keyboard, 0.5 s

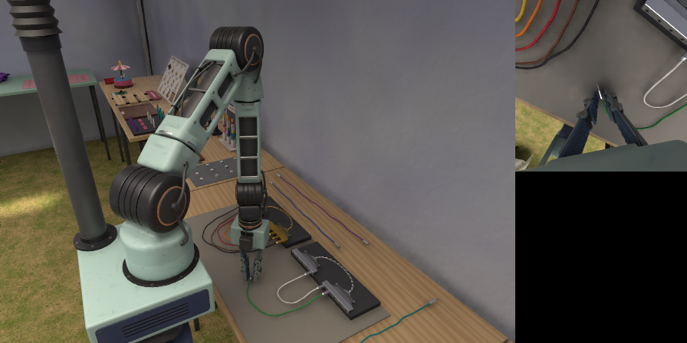R -27 765 795, 0 100 -1, 96 0 -27, 16. Base. Camera 791, -1 47 88, 100 1 0

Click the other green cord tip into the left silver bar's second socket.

> x7
